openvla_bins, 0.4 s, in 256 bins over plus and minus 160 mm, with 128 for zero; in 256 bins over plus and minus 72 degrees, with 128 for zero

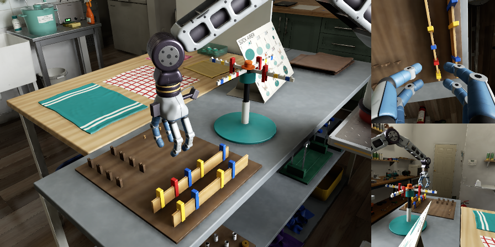R -34 55 852, 5 87 49, 63 36 -69, 40, tips 18 -28 146, 18 28 146, -18 27 147, -18 -28 147. Base. Camera 1499, -4 -87 -49

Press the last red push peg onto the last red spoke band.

120 179 134 127 117 121 82 128 128 128 128 128 128 128 128 128 128 128 128 128 128 128
